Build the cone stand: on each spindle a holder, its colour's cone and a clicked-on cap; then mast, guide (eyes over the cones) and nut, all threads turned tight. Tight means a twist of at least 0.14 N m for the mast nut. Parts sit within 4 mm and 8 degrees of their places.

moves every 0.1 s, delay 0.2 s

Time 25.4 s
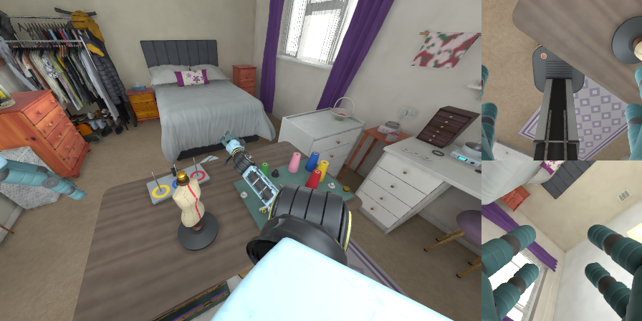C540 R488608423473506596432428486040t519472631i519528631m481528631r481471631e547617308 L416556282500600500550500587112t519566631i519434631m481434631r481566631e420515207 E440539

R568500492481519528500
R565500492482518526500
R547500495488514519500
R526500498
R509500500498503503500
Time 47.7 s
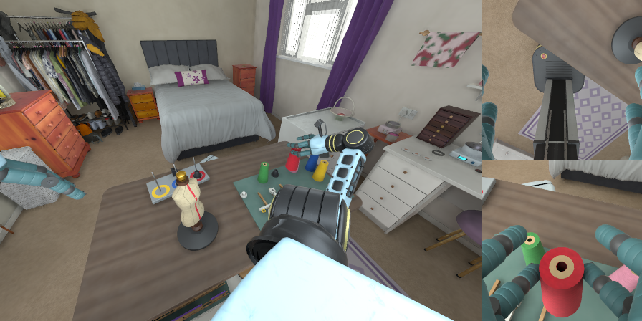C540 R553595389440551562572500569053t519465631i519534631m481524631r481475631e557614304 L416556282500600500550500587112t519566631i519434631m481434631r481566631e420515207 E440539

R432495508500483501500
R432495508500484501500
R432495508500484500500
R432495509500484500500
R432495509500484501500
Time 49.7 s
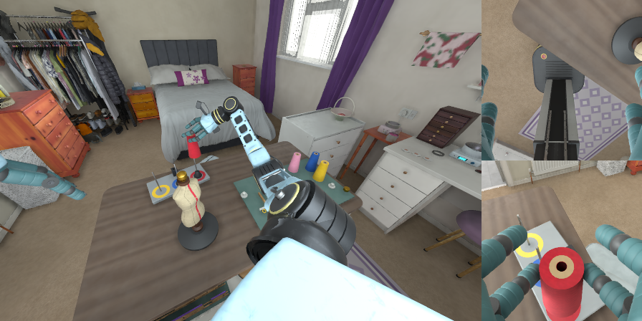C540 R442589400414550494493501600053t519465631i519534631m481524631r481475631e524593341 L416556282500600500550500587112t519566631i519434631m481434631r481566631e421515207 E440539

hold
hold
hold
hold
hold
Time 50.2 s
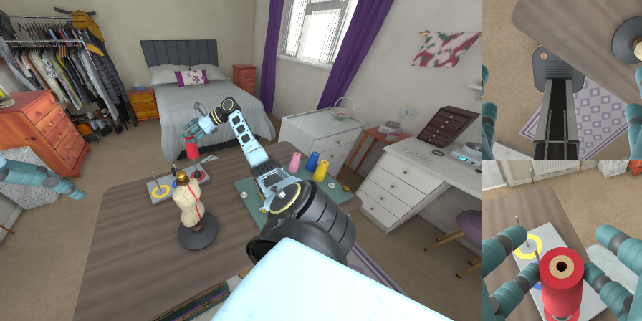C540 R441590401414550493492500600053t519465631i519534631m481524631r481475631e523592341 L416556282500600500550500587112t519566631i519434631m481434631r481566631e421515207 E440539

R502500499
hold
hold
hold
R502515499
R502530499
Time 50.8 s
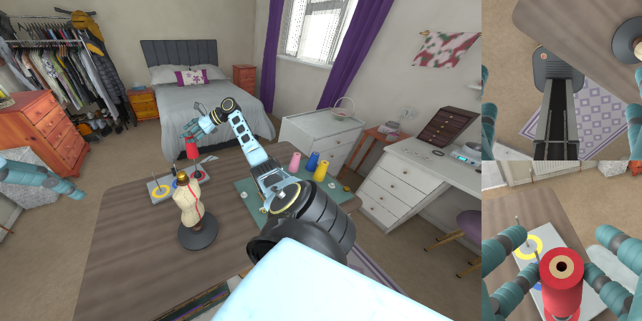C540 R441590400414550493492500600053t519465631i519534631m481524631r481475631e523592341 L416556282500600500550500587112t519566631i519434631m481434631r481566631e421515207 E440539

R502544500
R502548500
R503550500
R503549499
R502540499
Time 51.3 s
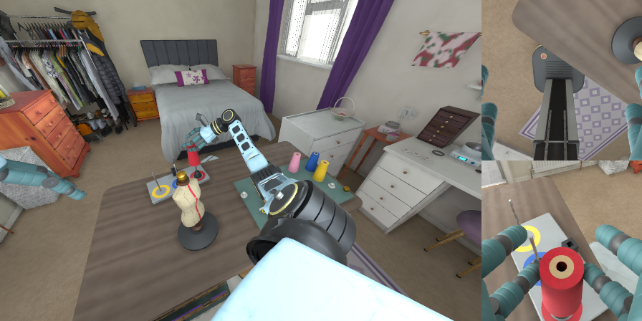C540 R441603401413550493492500600053t519465631i519534631m481524631r481475631e523596338 L416556282500600500550500587112t519566631i519434631m481434631r481566631e421515207 E440539

R502529499
R502522500
R503518500
R502517500
R502516500
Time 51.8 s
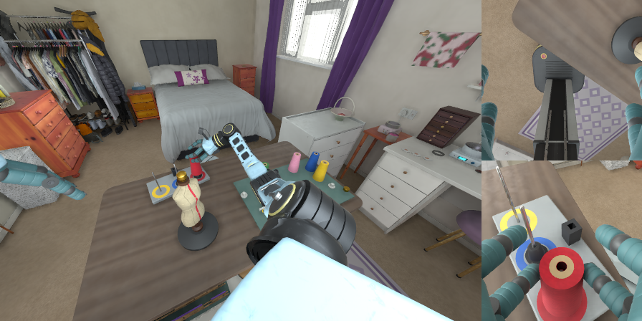C540 R441618400413550493492500600053t519465631i519534631m481524631r481475631e523600335 L416556282500600500550500587112t519566631i519434631m481434631r481566631e421515207 E440539

R502512499
R502507499
hold
hold
Rm500505500r500495500
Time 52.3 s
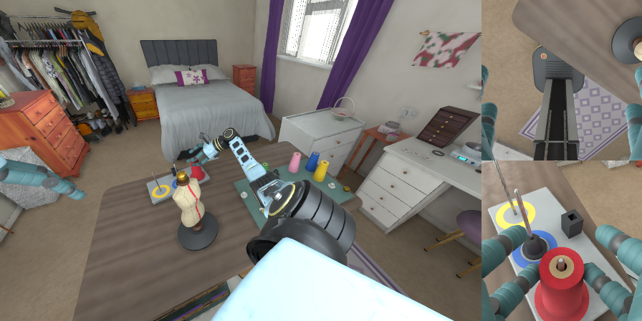C540 R441623400414550493492500600053t519465631i519534631m481524631r481475631e523601335 L416556282500600500550500587112t519566631i519434631m481434631r481566631e421515207 E440539

Rm500516500r500484500
Rm500517501r500483501
Rm500516500r500484500
Rm500505499r500495499
Rm500500499r500501499
Rm500497500
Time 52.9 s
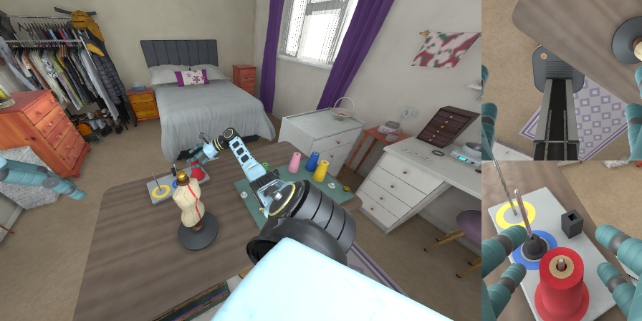C540 R441623400414550493492500600053t519465631i519534631m481541632r481458632e523601335 L416556282500600500550500587112t519566631i519434631m481434631r481566631e421515207 E440539

Rr500503500
hold
Rm500499500
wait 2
R507480504t500505500i500495500m500489500r500510500
R513461509502500499500
R522458515512500493500t500505500i500495500m500495500r500505500
R530471519523499486500t500501500i500499500m500499500
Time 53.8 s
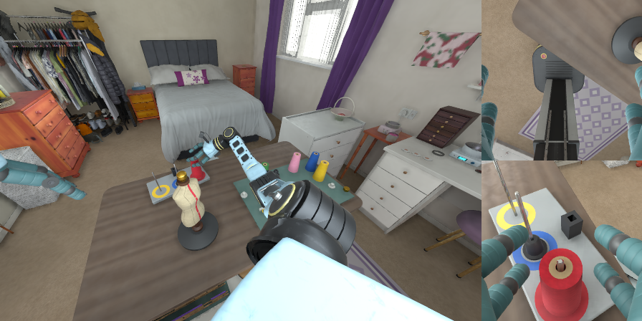C540 R442620401414550493492500600049t519468631i519533631m481534632r481466631e523601335 L416556282500600500550500587112t519566631i519434631m481434631r481566631e421515207 E440539

R539487526532499480500t500506499i500491499m500491498r500508499
R546495531536499478500t500502500i500498500m500498500r500503500
R551501536537499477500t500506499i500492499m500491499r500508499
R553502537537499477500t500498500i500502500m500502500r500499500
R554503538537499476500t500498500
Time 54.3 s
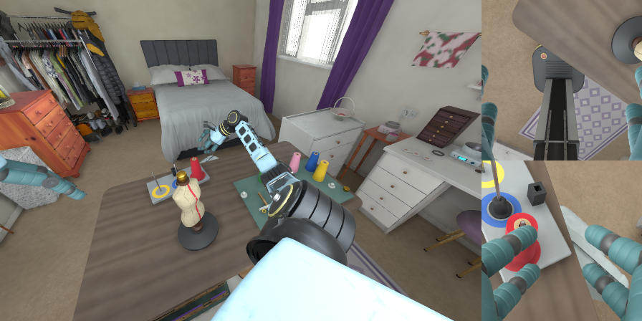C540 R456610411427567514488466593037t519473631i519526631m481526631r481473631e531596339 L416556282500600500550500587112t519566631i519434631m481434631r481566631e421515207 E440539

R554504538537499476500
R554505539538499476500
R554506538537498476500
R551507531535496474500
R547507524531494471500
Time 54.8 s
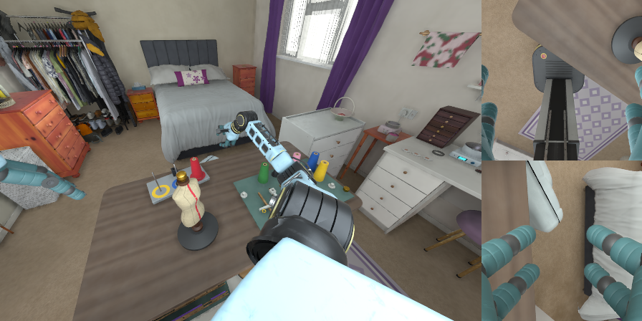C540 R478611429450570551468430564039t519472631i519528631m481528631r481472631e545593338 L416556282500600500550500587112t519566631i519434631m481434631r481566631e420515207 E440539

R542507516528492468500
R540507511526491466500
R539507508525491465500
R540506508524491464500
R540506509524491464500
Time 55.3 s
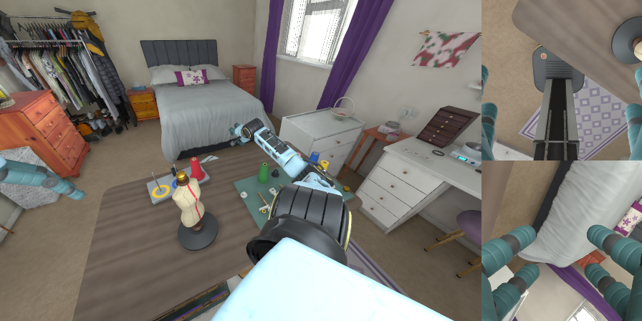C540 R496613438472559576432432527040t519472631i519528631m481528631r481472631e555592333 L416556282500600500550500587112t519566631i519434631m481434631r481566631e420515207 E440539

R541506510524491464500
R541506511524491465500
R542505511524491465500
R541504510523491465500
R539503509523491464500
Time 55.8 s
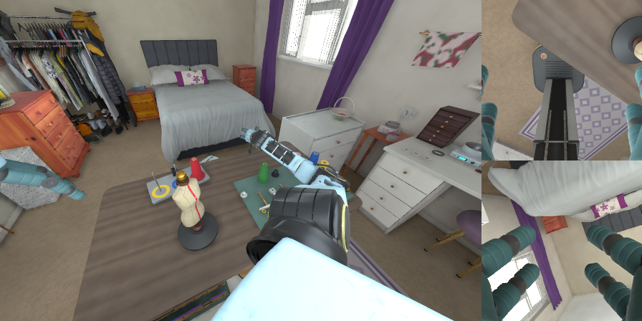C540 R513615442486540591404472498040t519472631i519528631m481528631r481472631e564591329 L416556282500600500550500587112t519566631i519434631m481434631r481566631e420515207 E440539

R534502505522490463500
R528501501521490463500
R521500496520489462500
R516499493518489461500
R513497491518489461500
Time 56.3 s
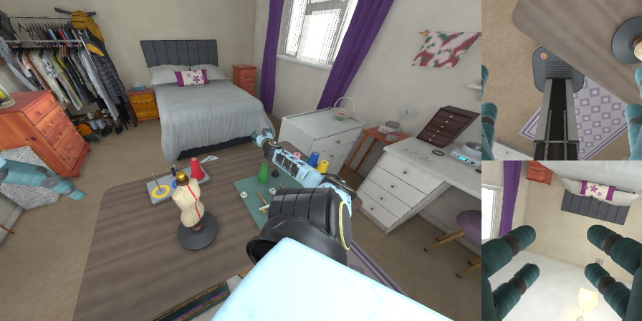C540 R527614445487516598405527483040t519472631i519528631m481528631r481472631e567594323 L416556282500600500550500587112t519566631i519434631m481434631r481566631e420515207 E440539

R511496490518489461500
R509495490518490461500
R508495490517490461500
R508495490517490461500
R508495489517489461500
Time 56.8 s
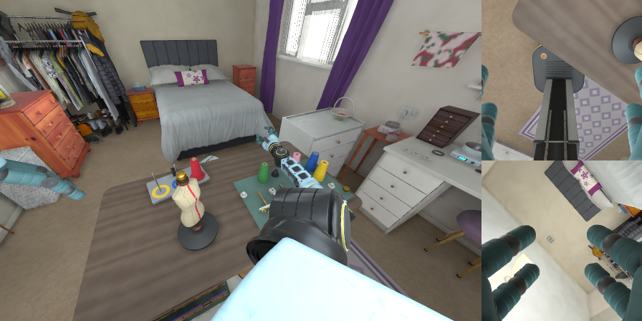C540 R531612441475502597439578483040t519472631i519528631m481528631r481472631e565603315 L416556282500600500550500587112t519566631i519434631m481434631r481566631e420515207 E440539

R507495488517489461500
R507494488517489461500
R507493487517489461500
R508492486517487461500
R509492484516485462500
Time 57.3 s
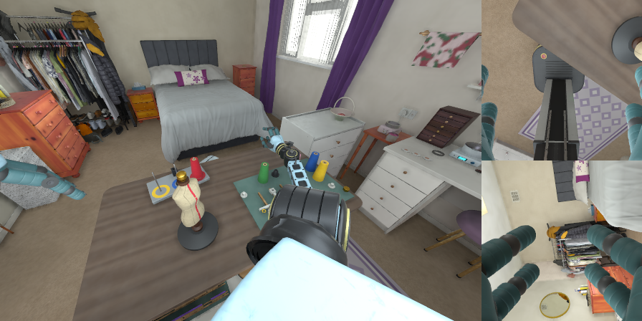C540 R533609436460498592493600499040t519472631i519528631m481528631r481472631e556613310 L416556282500600500550500587112t519566631i519434631m481434631r481566631e420515207 E440539

R511492483514483462500
R513493481513481463500
R515492480512480462500
R515493478512480463500
R514493478512480462500
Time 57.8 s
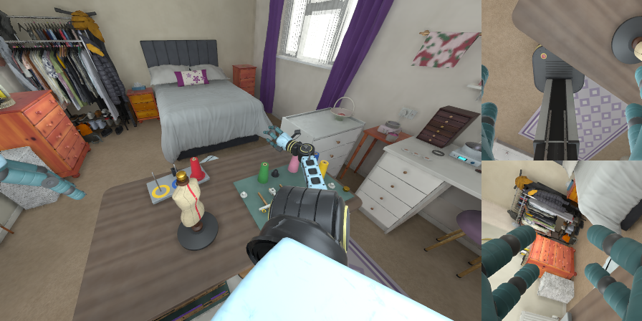C540 R536605428441507580543587525040t519472631i519528631m481528631r481472631e562609309 L416556282500600500550500587112t519566631i519434631m481434631r481566631e420515207 E440539

R513494477512481463500
R512495477512481462500
R510498478512480462500
R509500480511481464500
R506502487508486475500
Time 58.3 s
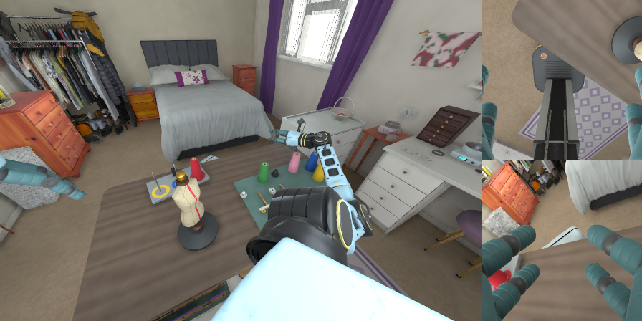C540 R540602418430530565570547553040t519472631i519528631m481528631r481472631e572601308 L416556282500600500550500587112t519566631i519434631m481434631r481566631e420515207 E440539

hold
R502502499
hold
hold
hold
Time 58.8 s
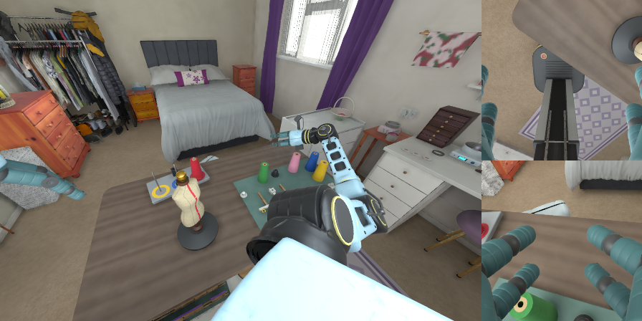C540 R542602413431544558571522567040t519472631i519528631m481528631r481472631e577595307 L416556282500600500550500587112t519566631i519434631m481434631r481566631e420515207 E440539

hold
hold
R502502502
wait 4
R503505494504493486500
R505512488508488475500
R507527484508488475500
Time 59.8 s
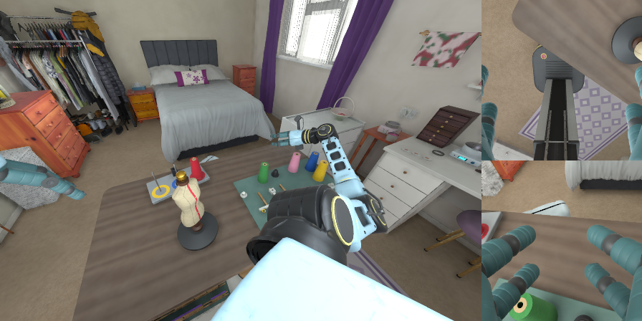C540 R542602413431544558571522567040t519472631i519528631m481528631r481472631e577595307 L416556282500600500550500587112t519566631i519434631m481434631r481566631e420515207 E440539

R510542485
R509554490
R506560495
R503563499
R502561501
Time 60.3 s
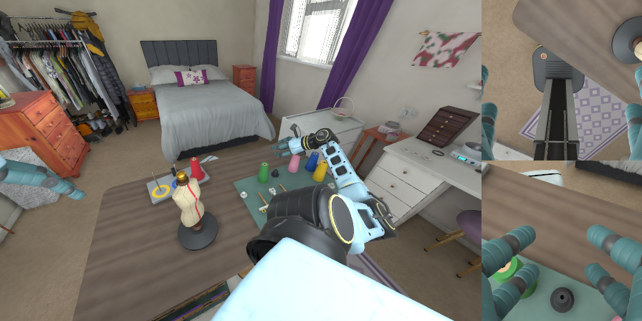C540 R544614408437556554565499576040t519472631i519528631m481528631r481472631e579595303 L416556282500600500550500587112t519566631i519434631m481434631r481566631e420515207 E440539

R502544501
R502524500
hold
hold
hold
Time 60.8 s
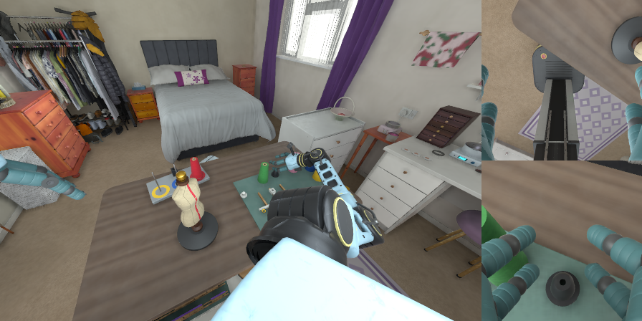C540 R544635407437556554565500576040t519472631i519528631m481528631r481472631e574601302 L416556282500600500550500587112t519566631i519434631m481434631r481566631e420515207 E440539

hold
R503512502
R503521502
R504527501
R503525501
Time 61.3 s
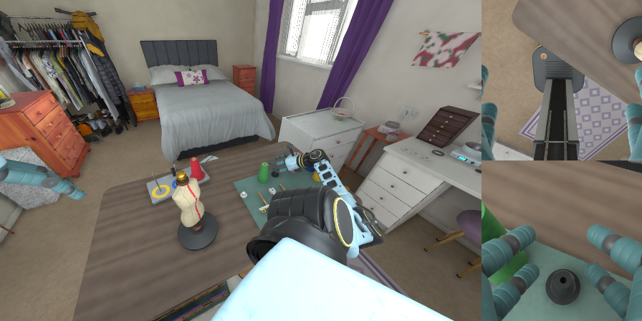C540 R544636407437556554565500576040t519472631i519528631m481528631r481472631e574601302 L416556282500600500550500587112t519566631i519434631m481434631r481566631e420515207 E440539

R503522501
R502519501
R502513501
hold
hold
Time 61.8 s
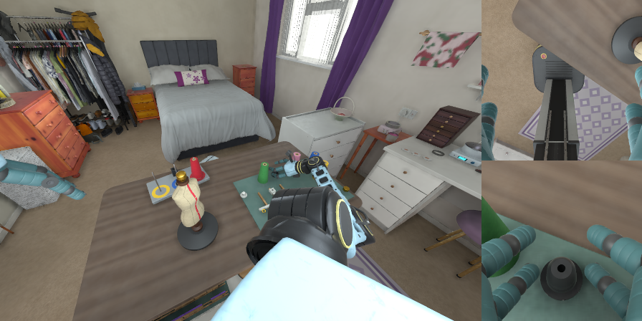C540 R545645407437556554565500576040t519472631i519528631m481528631r481472631e571604303 L416556282500600500550500587112t519566631i519434631m481434631r481566631e420515207 E440539

R502502501499499500500
hold
hold
R502502501500500500500
Rm500491501r500509501
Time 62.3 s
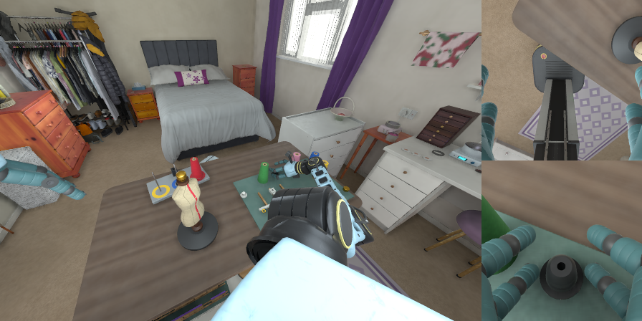C540 R545646408437556553564500576040t519472631i519528631m481528631r481472631e571604304 L416556282500600500550500587112t519566631i519434631m481434631r481566631e420515207 E440539

Rm500484496r500516496
Rm500483496r500517496
Rm500483494r500516494
Rm500483493r500517493
hold
hold
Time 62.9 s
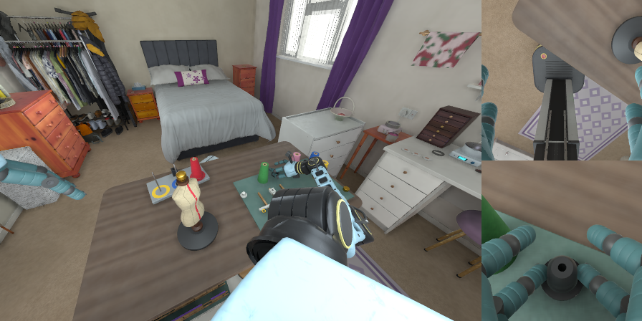C540 R545646408437556553565500576040t519472631i519528631m481519630r481481630e571604304 L416556282500600500550500587112t519566631i519434631m481434631r481566631e420515207 E440539

Rr500516494
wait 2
R502478501
R501455501e513490494
R500435500e517484494
R495432499
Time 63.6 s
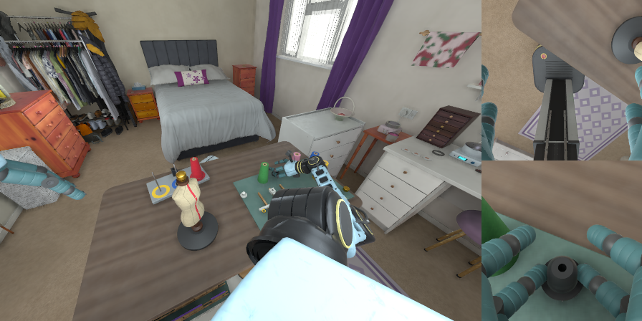C540 R545643408437556553565500576040t519472631i519528631m481519630r481481629e572604304 L416556282500600500550500587112t519566631i519434631m481434631r481566631e420515207 E440539

R482438499499498502500
R465449499497496503500
R449466499496493504500
R438481499495492504500
R432491498495491505500
